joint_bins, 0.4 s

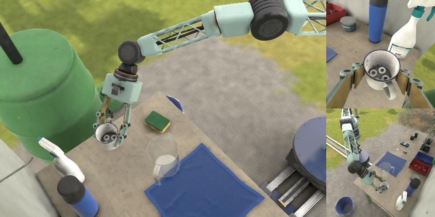R joints 35 79 31 48 54 -86, 1154 -541 119, 65 28 -71, 43 -90 4, 79. Torso joints 264. Camera 1305 96 1180, -31 -47 -83, -79 62 -6

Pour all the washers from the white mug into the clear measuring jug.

115 92 166 70 107 147 98 128
